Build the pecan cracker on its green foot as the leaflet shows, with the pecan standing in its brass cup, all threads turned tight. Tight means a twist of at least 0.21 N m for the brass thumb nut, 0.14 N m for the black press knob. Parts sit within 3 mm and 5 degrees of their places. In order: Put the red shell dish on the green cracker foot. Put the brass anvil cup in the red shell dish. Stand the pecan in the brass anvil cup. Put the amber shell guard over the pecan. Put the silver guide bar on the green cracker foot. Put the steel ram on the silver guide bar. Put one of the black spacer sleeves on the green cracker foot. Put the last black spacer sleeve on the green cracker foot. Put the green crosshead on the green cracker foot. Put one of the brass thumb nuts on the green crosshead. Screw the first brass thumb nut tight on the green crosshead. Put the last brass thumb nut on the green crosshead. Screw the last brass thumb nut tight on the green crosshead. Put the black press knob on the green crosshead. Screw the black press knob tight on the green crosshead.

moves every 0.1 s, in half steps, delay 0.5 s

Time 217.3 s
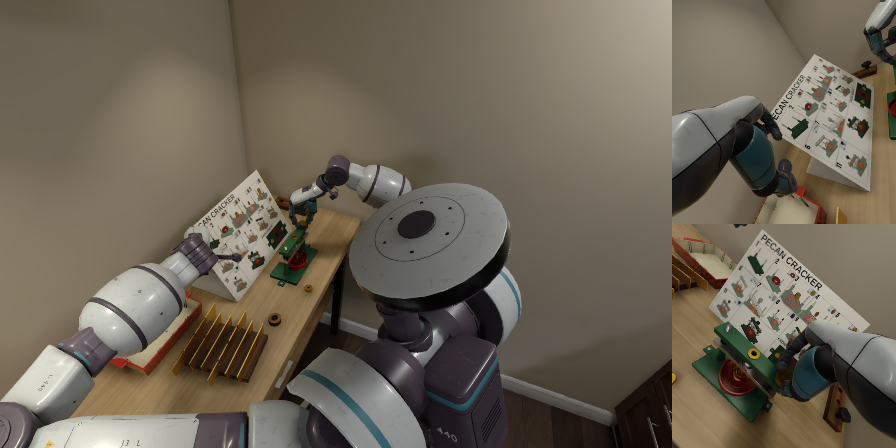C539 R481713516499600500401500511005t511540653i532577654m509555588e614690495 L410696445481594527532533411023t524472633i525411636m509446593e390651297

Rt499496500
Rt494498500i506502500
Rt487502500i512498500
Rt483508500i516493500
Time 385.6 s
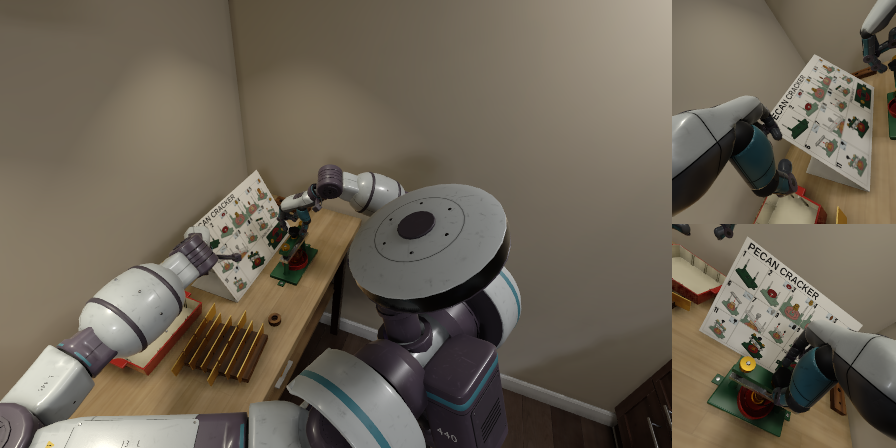C539 R474709499498600501407498536025t520527653i525590654m509556587e608692496 L410695445481594527532533411023t524472633i525411636m509446593e390651297

Rt512515499i491486496
Rt514510500i494491497
Rt514508500i494492497
Rt515508499i493492497
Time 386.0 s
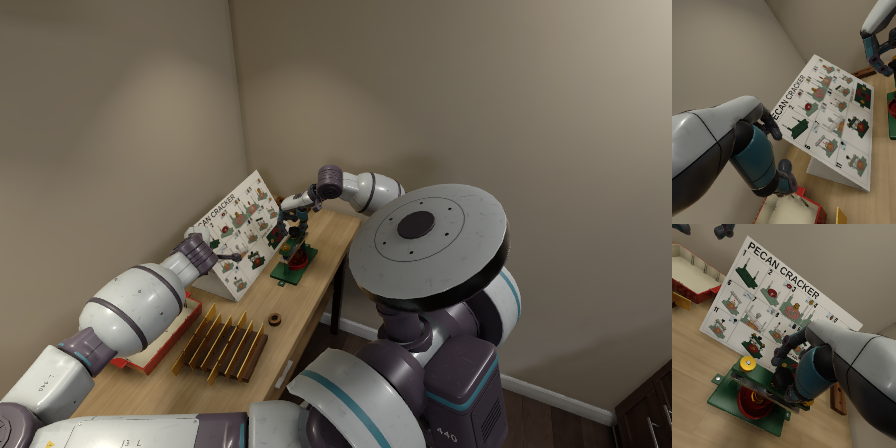C539 R474709499498600501407498536010t499537653i546579655m509556587e608692496 L410695445481594527532533411023t524472633i525411636m509446593e390651297

Rt516509498i491492496
Rt516510497i490492496
Rt517512496i490491496
Rt516513496i491489496
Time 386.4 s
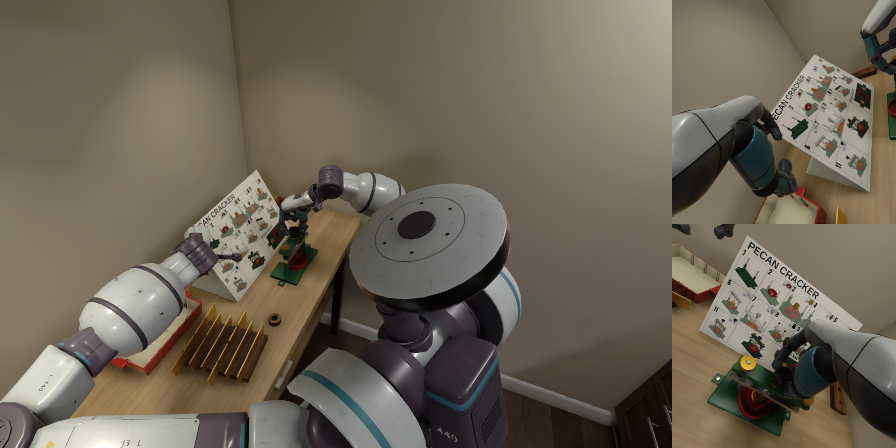C539 R474709499498600501407498536005t502540653i542575654m509556587e608692496 L411695445481594527532533411023t524472633i525411636m509446593e390651297

Rt515515495i493488496
Rt512516496i495487497
Rt504499499i496503500
Rt501496500i499506500
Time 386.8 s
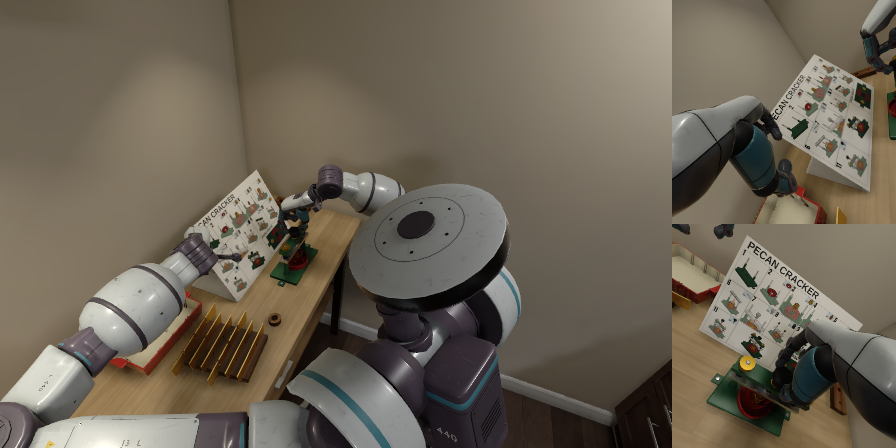C539 R474709499498600501407498536014t510534653i534581654m509556587e608692496 L410696445481594527532533411023t524472633i525411636m509446593e390651297

Rt498496500i501505500
Rt492498500i508502500
Rt484503500i516497500
Rt480509500i520491500
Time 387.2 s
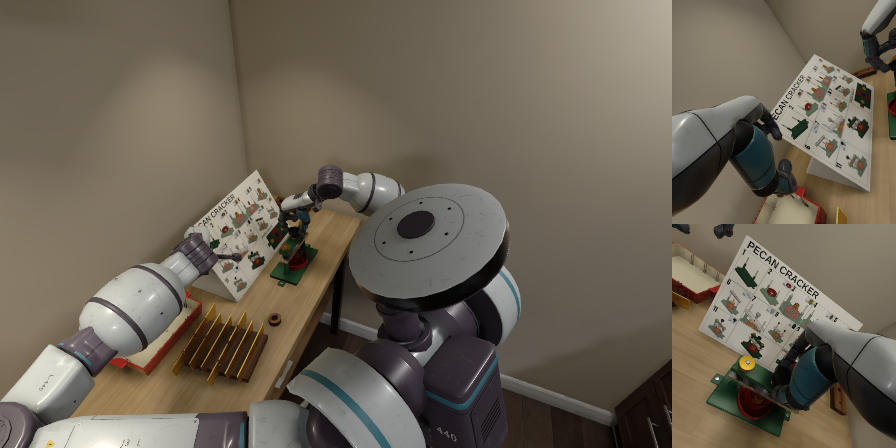C539 R474709499498600501407498536019t522531653i523585654m509556587e608692496 L410696445481594527532532411023t524472633i525411636m509446593e390651297

Rt484511500i516489500
Rt494512499i505489499
Rt506514499i496487498
Rt511515499i491485496
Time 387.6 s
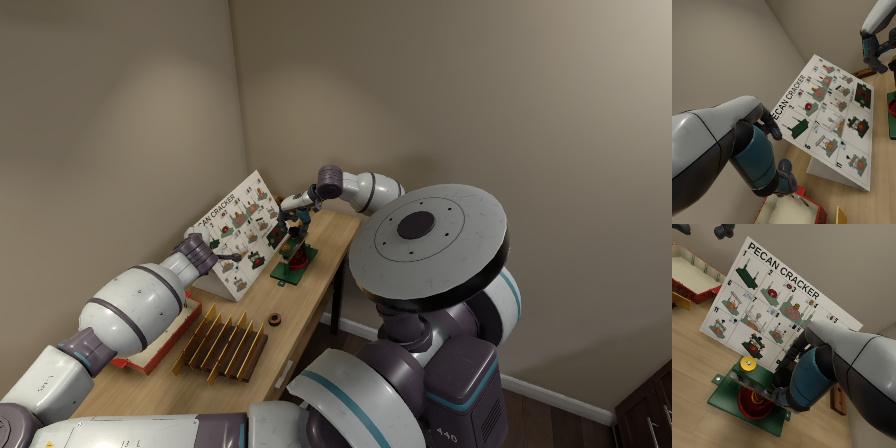C539 R474709499498600501407498536025t517528653i528590655m509556587e608692496 L410695445481594527532533411023t524472633i525411636m509446593e390651297

Rt514510500i493490497
hold
Rt514509499i493492497
Rt515509498i492492496
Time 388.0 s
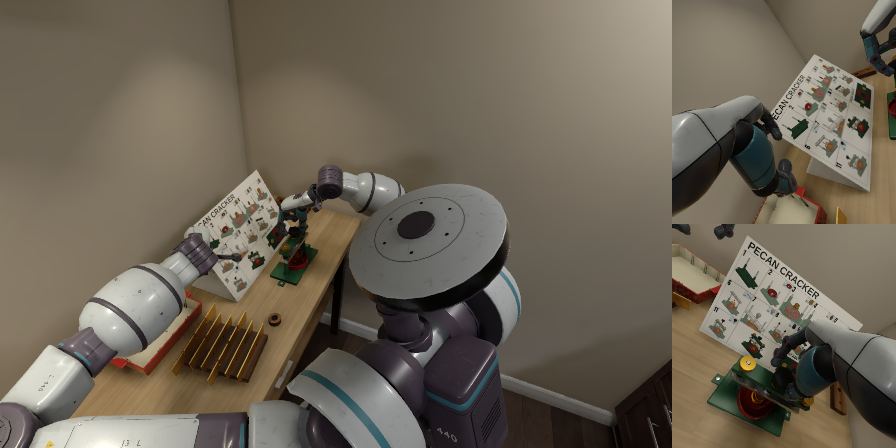C539 R474709499498600501407498536007t499539653i545577654m509556587e608692496 L410695445481594527532533411023t524472633i525411636m509446593e390651297

Rt516510497i490492496
Rt517511497i490491496
Rt516513496i491490496
Rt515514496i493488496
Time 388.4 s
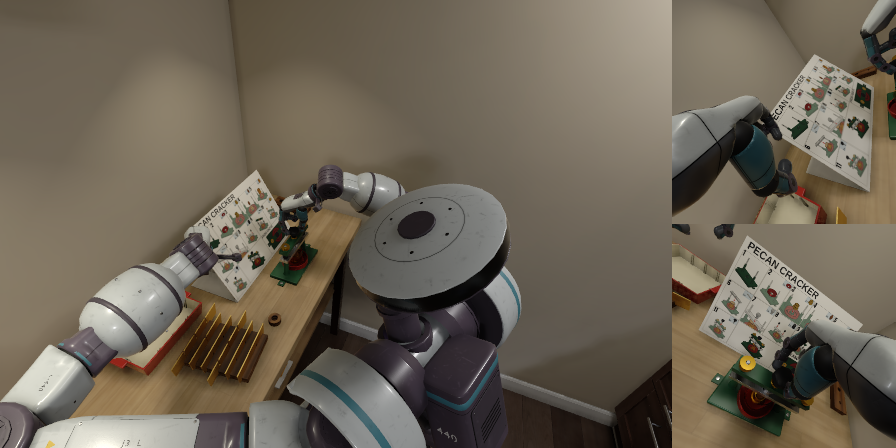C539 R474709499498600501407498536006t503539653i541576654m509556587e608692496 L410695445481594527532533411023t524472633i525411636m509446593e390651297

Rt513516495i495487496
Rt506499499i495502500
Rt504497499i497505500
Rt502496500i499506500
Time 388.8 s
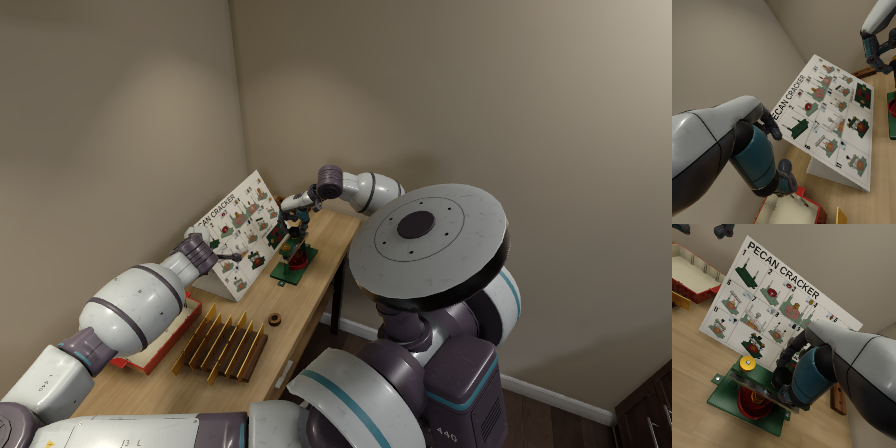C539 R474709499498600501407498536016t512533653i532582654m509556587e608692496 L410696445481594527532533411023t524472633i525411636m509446593e390651297

Rt496497500i505504500
Rt487501500i513499500
Rt480507500i519493500
Rt481511500i518489500
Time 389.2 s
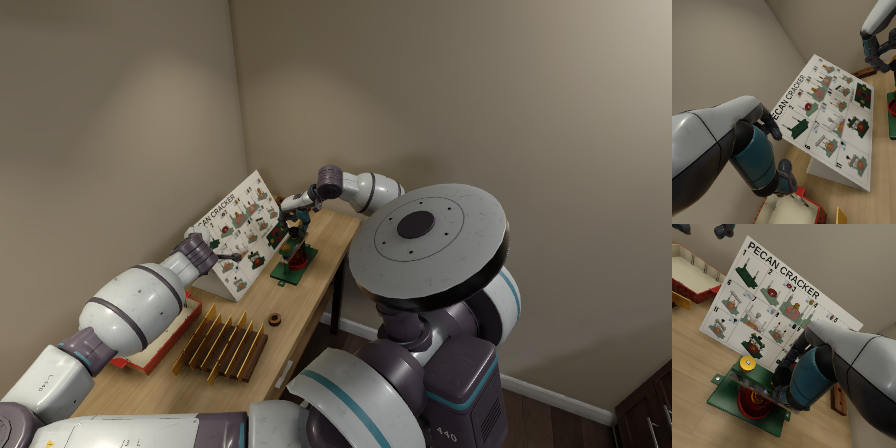C539 R474709499498600501407498536019t519531653i524585654m509556587e608692496 L410696445481594527532532411023t524472633i525411636m509446593e390651297

Rt490512500i510489500
Rt501513500i499488499
Rt510515500i492486497
Rt512515499i491486496
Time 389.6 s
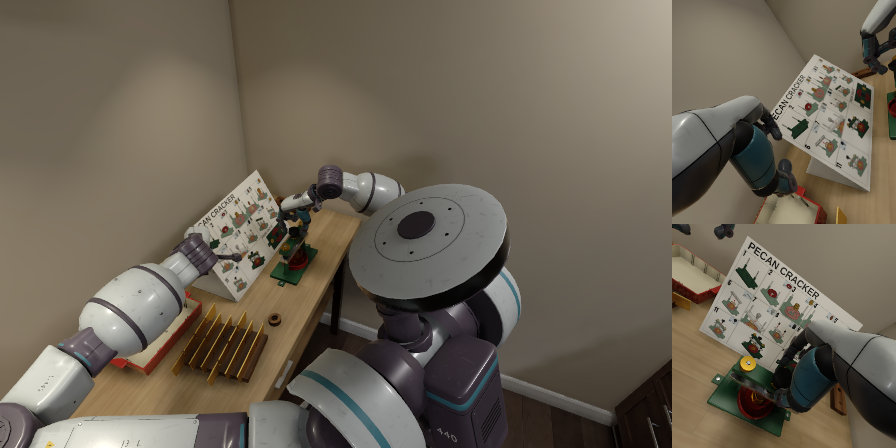C539 R474709499498600501407498536024t513528653i532589654m509556587e608692496 L410696445481594527532533411023t524472633i525411636m509446593e390651297

Rt514510500i494491497
Rt514509499i493492497
Rt516508499i492492497
Rt517509498i491493496
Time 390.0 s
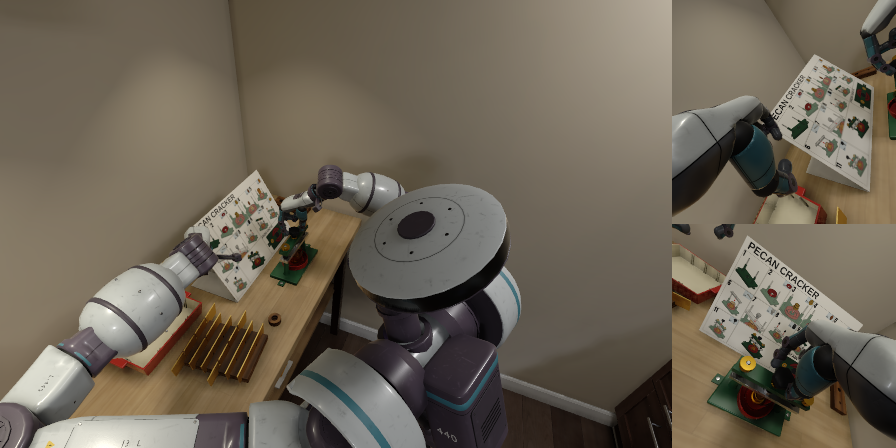C539 R474709499498600501407498536005t500540653i544575654m509556587e608692496 L410695445481594527532533411023t524472633i525411636m509446593e390651297

Rt518510497i490492496
Rt519511497i490492496
Rt519513496i491490496
Rt517515496i493489496
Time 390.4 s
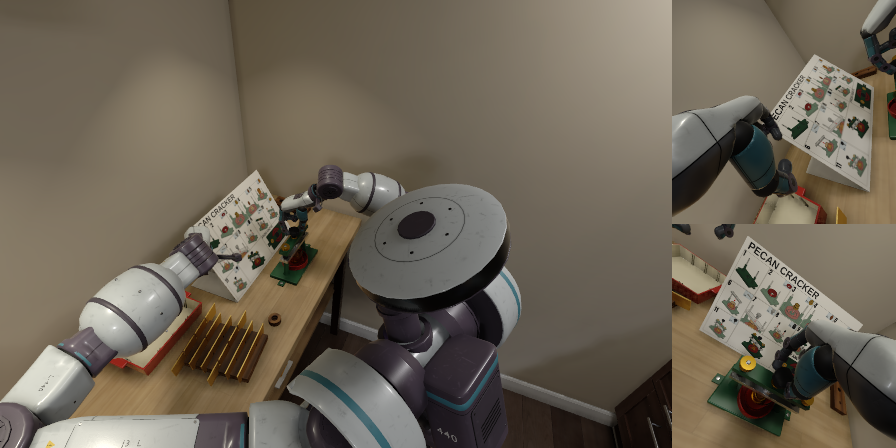C539 R474709499498600501407498536007t502539653i540576654m509556587e608692496 L410695445481594527532533411023t524472633i525411636m509446593e390651297

Ri495489497
Rt505510497i497494498
Rt500499499i497504500
Rt499494500i497509500
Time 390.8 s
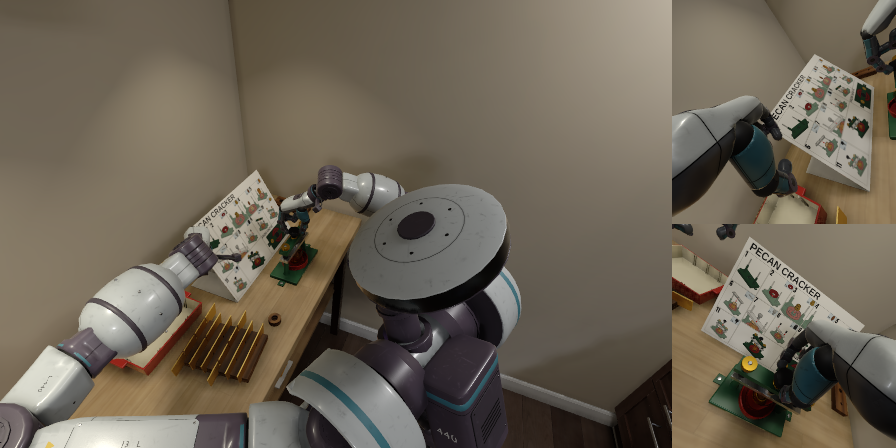C539 R474709498498600500406498535015t511533653i531581654m509556587e608692496 L410695445481594527532533411023t524472633i525411636m509446593e390651297

hold
hold
hold
Rt500499500
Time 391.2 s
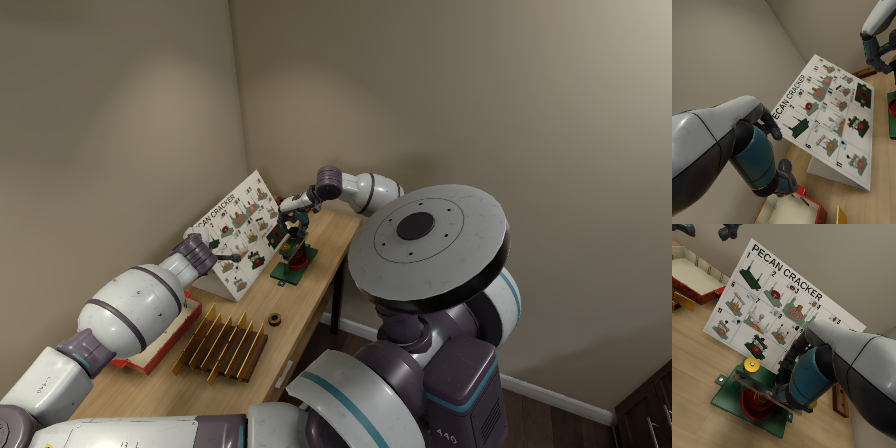C539 R473709498498600500406498535016t523533653i525583654m509556587e608692496 L410695445481594528532533411023t524472633i525411636m509446593e390651297

Rt500500501
Rt500499500i500499500m500499504
Rm500499506
Rt500499500m500499505
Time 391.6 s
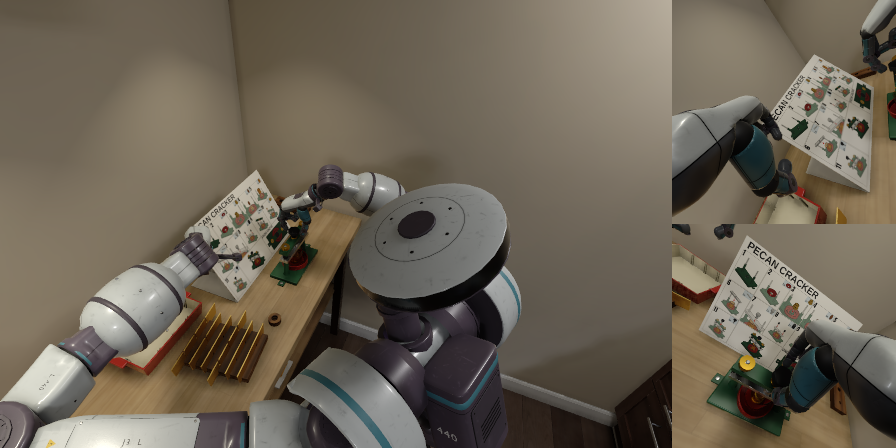C539 R474709499498600501407498536025t522527653i523591654m509556587e608692496 L411695445481594527532533411023t524472633i525411636m509446593e390651298

Rt500504500m500499503
R500502502498500498500t500507501i500496501
R500502504498500496500t500510500i500493501
Rt499500500i501490501
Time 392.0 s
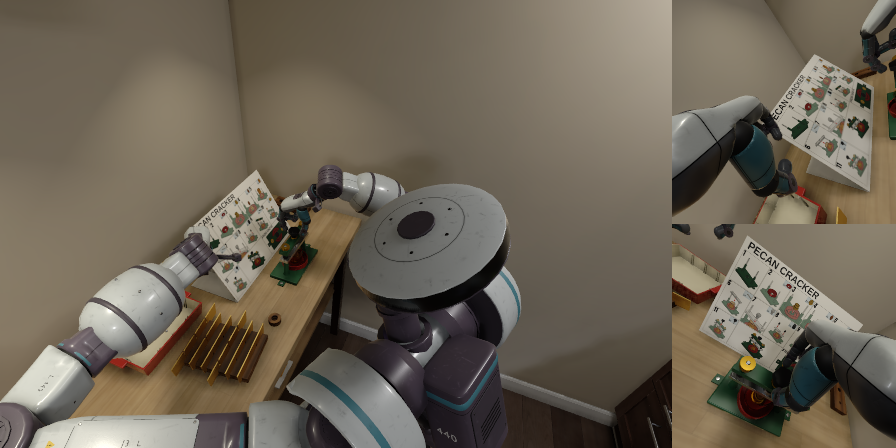C539 R474709499498600501407498536026t522527653i523591654m509555589e608692496 L410696445481594527532533411023t524472633i525411636m509446593e390651297

Rt500503499i500498499
Rt500510497i501493497m500500497
Rt501517496i502488496m500499496
Rt501518496i502487497
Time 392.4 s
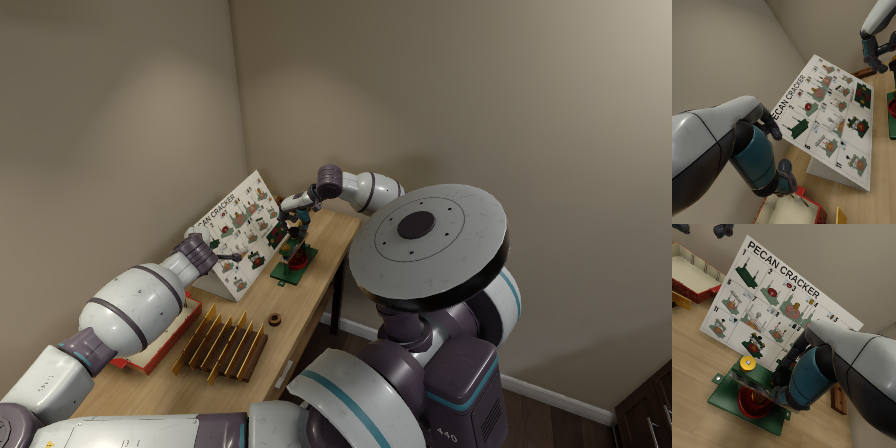C539 R474709499499600500407499536021t522530654i523589655m509554593e608692496 L410695445481594527532533411023t524472633i525411636m509446593e390651297

R500500500500506500500i502486497m500500496
R500500500500518500500m500500496
R500500502500526500500m500500496
R500498502500528500500m500500496
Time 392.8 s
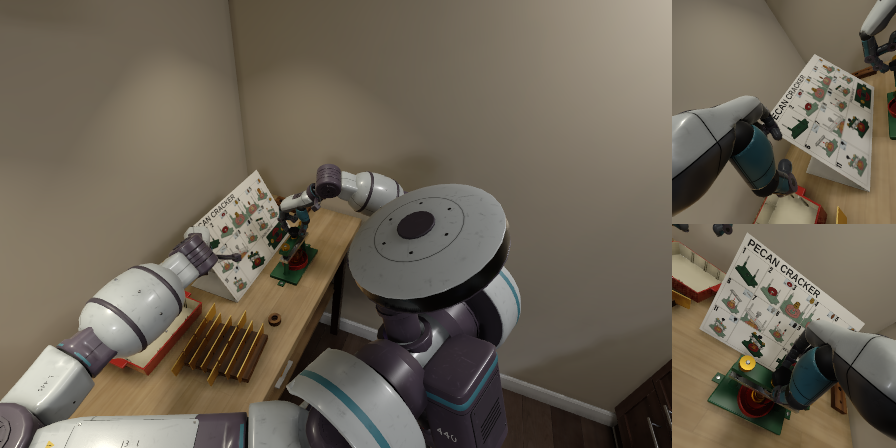C539 R474709499500600500407500536019t522531653i523586654m509554592e607692496 L410696445481594527532533411023t524472633i525411636m509446593e390651297

R500498502500522500500
Rt504516496i501486497m500500496
hold
Rt506516496m500501497
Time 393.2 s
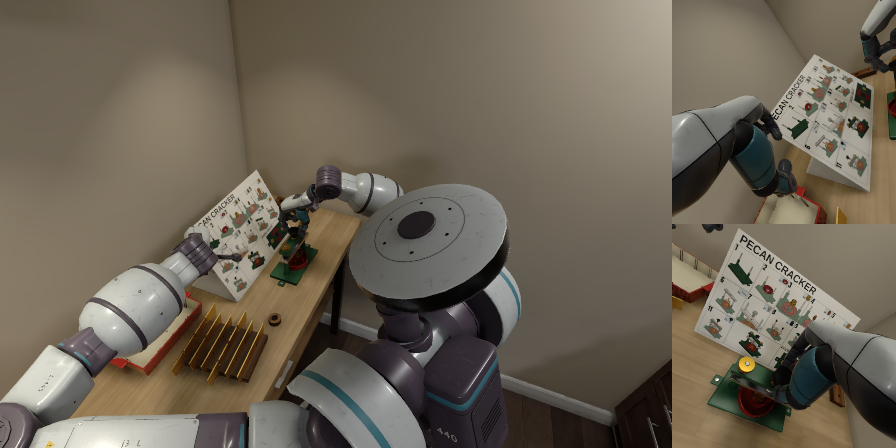C539 R474709499500600500410500544017t521532653i523586654m509554586e607692496 L410695445481594527532533411023t524472633i525411636m509446593e390651297

hold
R500500500502506500500
R500500500500516500500i501487497m500501498
R500500500500524500500
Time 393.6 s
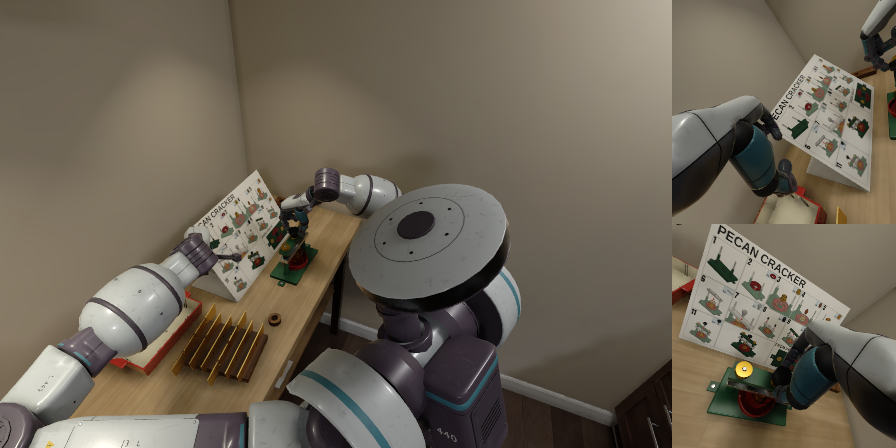C539 R474709499500600499416500555017t519532653i524586654m509554582e605693496 L410695445481594527532533411023t524472633i525411636m509446593e390651297

R500500500500526500500
R500498498500520500500
Rt509516496
hold
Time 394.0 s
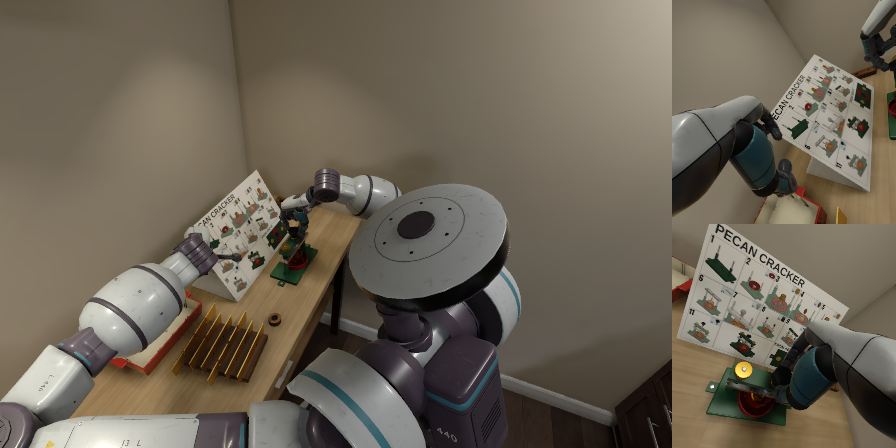C539 R474709500500600500418500557017t519532653i523585654m509555580e605693496 L410695445481594527532533411023t524472633i525411636m509446593e390651297

R500500500
hold
Rt505508499i500493499
Rt499500500i500499500
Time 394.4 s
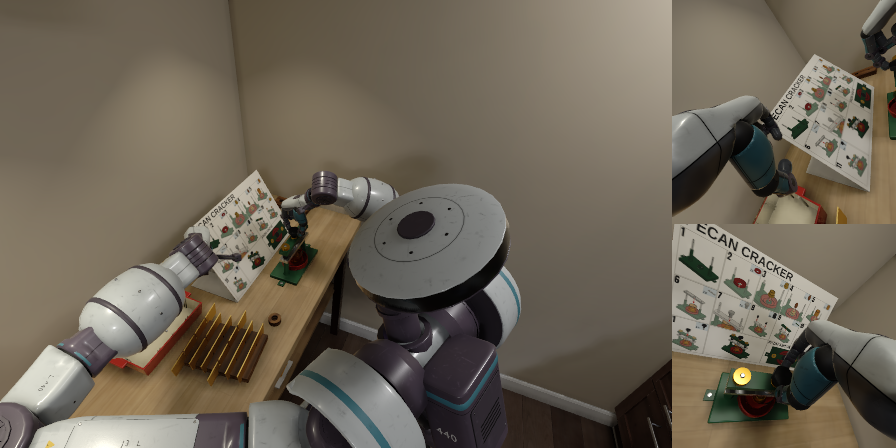C539 R474709499499600499427500569017t518533653i523586654m509556578e602694496 L410696445481594527532532411023t524472633i525411636m509446593e390651297

Rt500499500i500501500
R500500500
Rt501500500i500501500
Rt501499500i500501500
Rt501496500i500504500
Rt500495500i499505500
Rt501496500i499503500m500499502
Rt502497500m500499507
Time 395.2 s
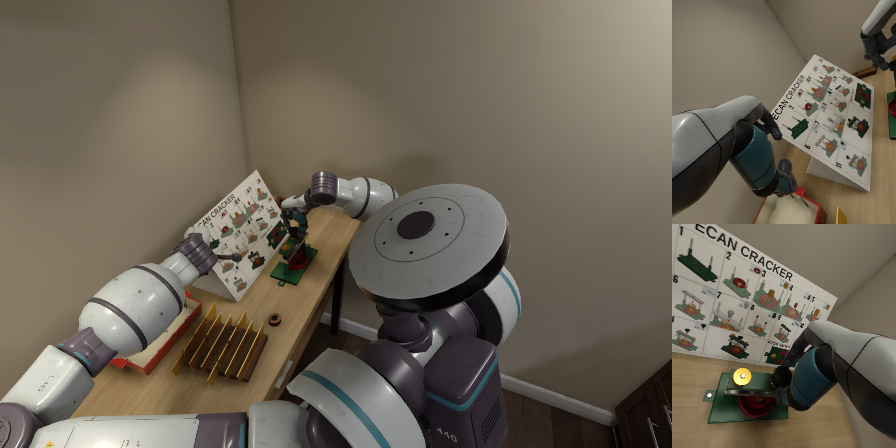C539 R474709499499600500428500569021t517530653i523588655m509556578e602694497 L410696445481594527532533411023t524472633i525411636m509446593e390651297

Rt503498500i499499500m500498509
Rm500499509
Rm500500508
hold
Rt501500500
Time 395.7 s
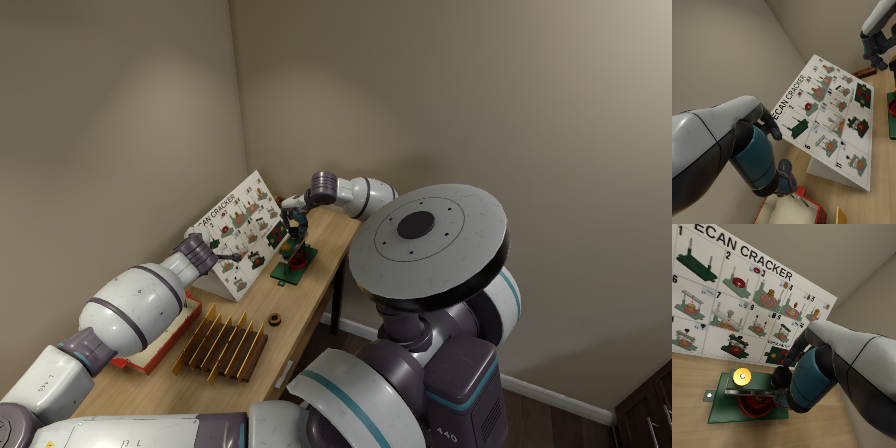C539 R474709499499600500428500569027t518526653i523592655m509555579e602694497 L410696445481594527532533411023t524472633i525411636m509446593e390651297

R500488500i500501500e496490504
R500468500e489482507
R509448511e495474508
R523436530m500500501
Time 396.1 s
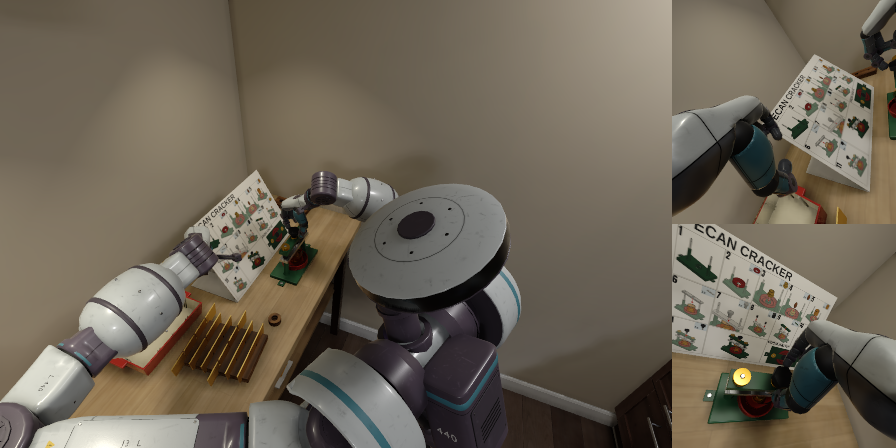C539 R474709499499600500428500569027t520524653i522591655m509554591e602694497 L410695445481594527532533411023t524472633i525411636m509446593e390651297

R539438552504500500500
R552450567512500503500
R557460574516500505500
R559462576514500503500
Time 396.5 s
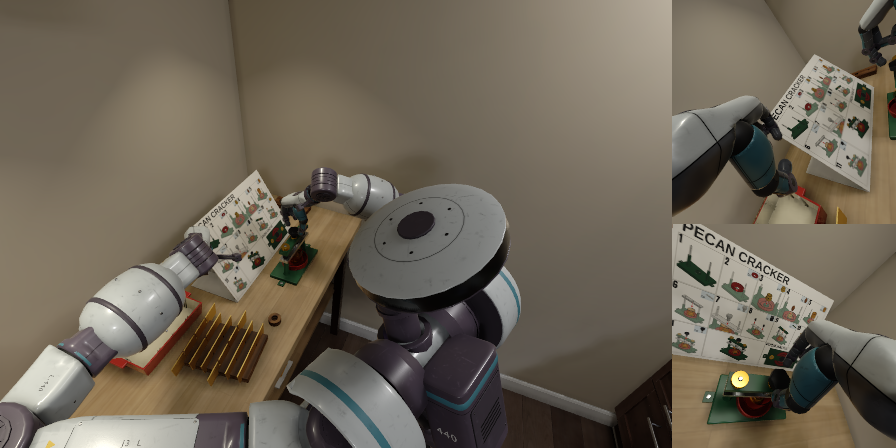C539 R474705500500600500428500569028t521524653i522592655m509554592e601693497 L410695445481594527532533411023t524472633i525411636m509446593e390651297

R557464574512500503500e567462488
R557464574512500503500e566460486
R557464576512500503500e564464484
R559464576512500505500
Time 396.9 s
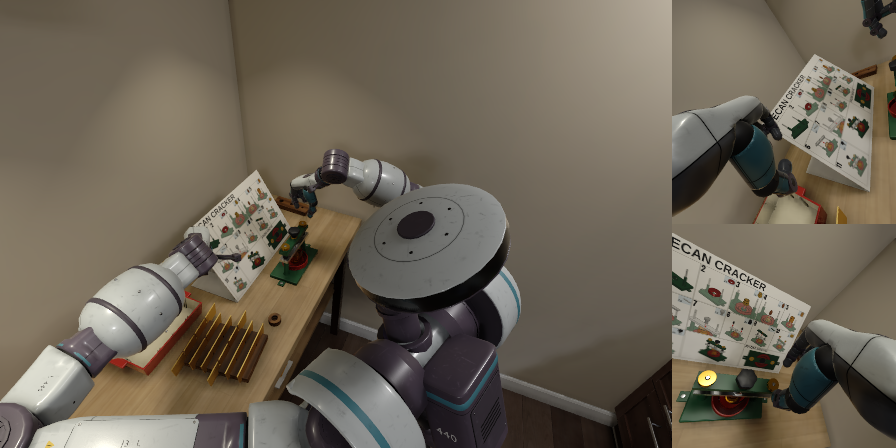C539 R483693512498600505428495569028t521524653i522592655m509554593e608686498 L410696445481594527532533411023t524472633i525411636m509446593e390651297

R559466576512500505500
R559464576512502503500
R557464576512500503500
R557466576512500503500
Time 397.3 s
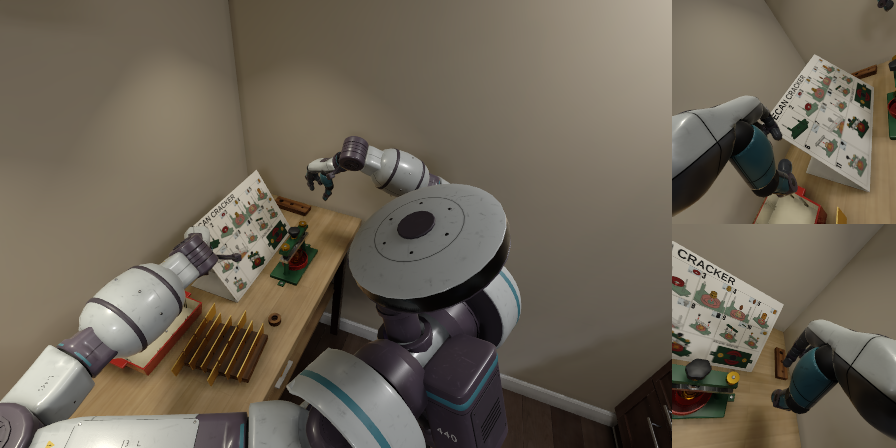C539 R496684528496599514428487568028t521524653i522592655m509554593e623678495 L410696445481594528532533411023t524472633i525411636m509446593e390651297

R557464576512500505500
R557464574512500505500
R552468565510500503500
R541476552510500503500
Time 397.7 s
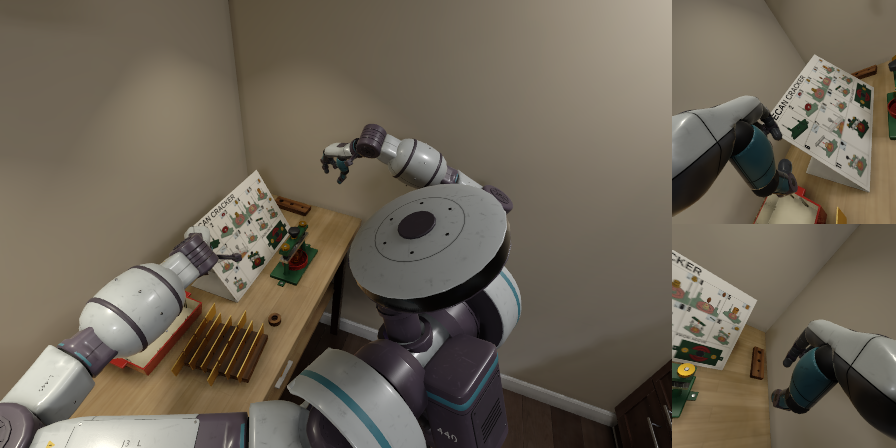C539 R509676545493597523429479567028t521524653i522592655m509554593e635671491 L411695445481594528532533411023t524472633i525411636m509446593e390651297

R527484537
R516490522504502500500
R505494511
R502498504
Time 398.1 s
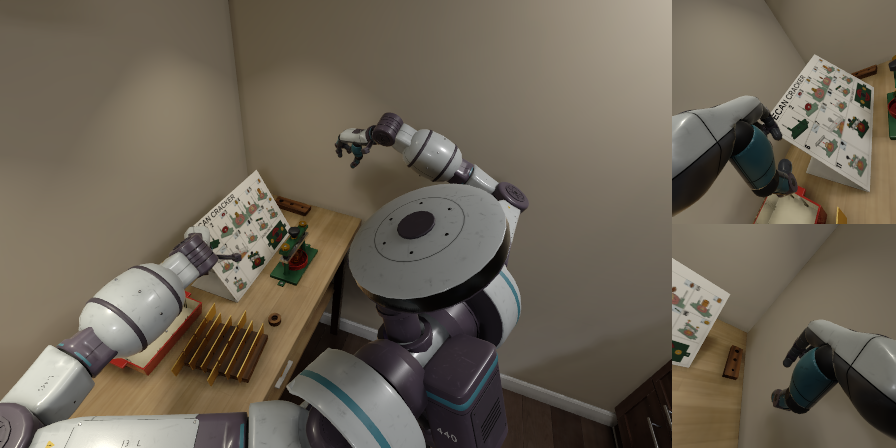C539 R522669562490595530429472565028t521524653i522592655m509554593e644665487 L410695445481594528532533411023t524472633i525411636m509446593e390651297

R500500500
hold
hold
hold
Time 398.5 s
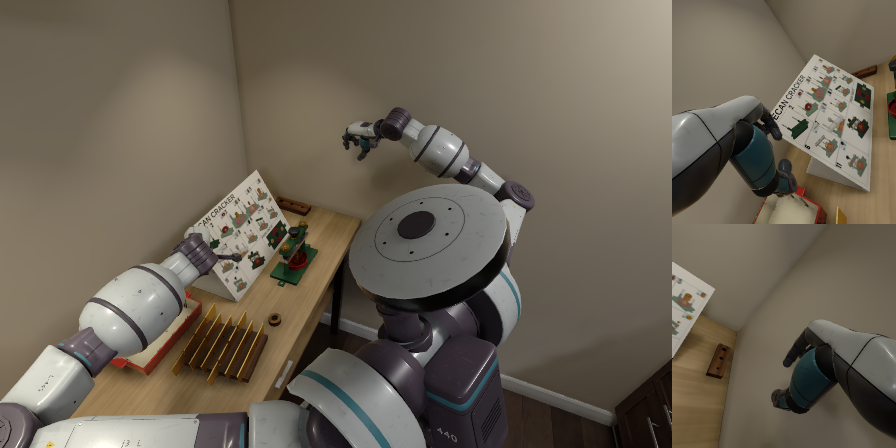C539 R527665569490593534430469564028t521524653i522592655m509554593e647663485 L410696445481594527532533411023t524472633i525411636m509446593e390651297

hold
hold
hold
hold
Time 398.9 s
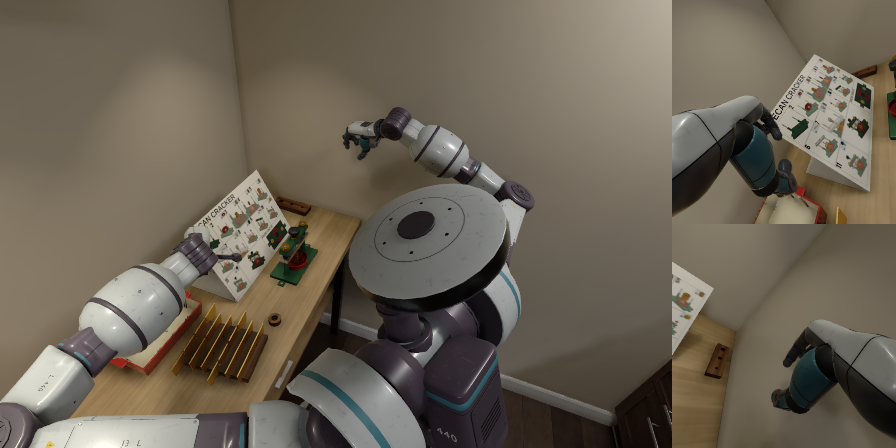C539 R527665569490593534430469564028t521524653i522592655m509554593e647663485 L410695445481594527532533411023t524472633i525411636m509446593e390651297

hold
hold
hold
hold
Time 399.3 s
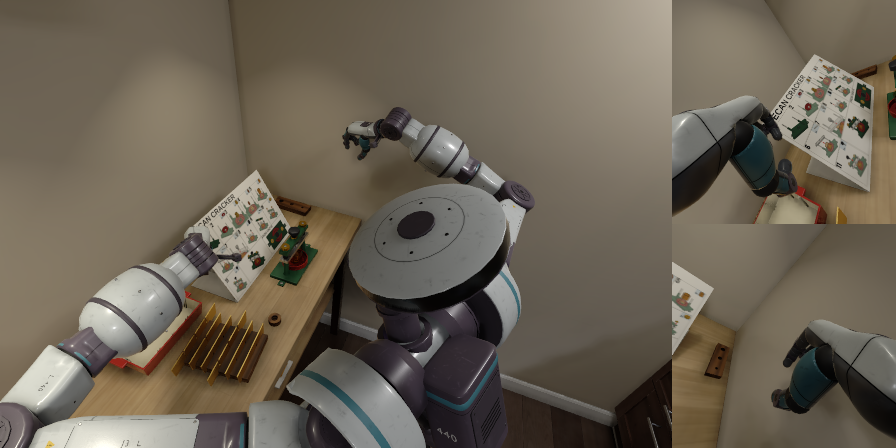C539 R527665569490593534430469564028t521524653i522592655m509554593e647663485 L410695445481594527532533411023t524472633i525411636m509446593e390651297

done
